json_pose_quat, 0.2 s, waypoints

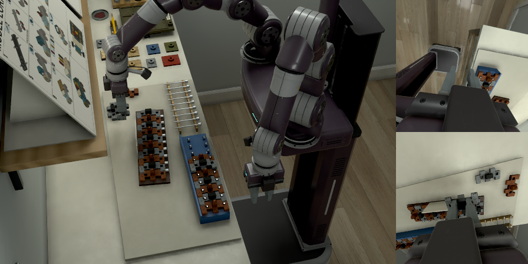R 544 -97 133, 2 0 -100, -5 -100 0, 21. L 220 354 144, 0 -1 -100, 100 -1 0, 30. Base. Camera 577 1196 1331, -15 -68 -72, -98 22 0
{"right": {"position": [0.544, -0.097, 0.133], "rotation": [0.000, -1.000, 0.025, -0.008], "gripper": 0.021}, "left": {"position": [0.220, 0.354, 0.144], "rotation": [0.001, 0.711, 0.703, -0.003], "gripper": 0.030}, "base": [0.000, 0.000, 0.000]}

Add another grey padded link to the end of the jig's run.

{"right": {"position": [0.498, -0.063, 0.137], "rotation": [-0.001, -0.990, -0.143, -0.002], "gripper": 0.000}, "left": {"position": [0.220, 0.355, 0.144]}, "base": [0.000, 0.000, -0.001]}
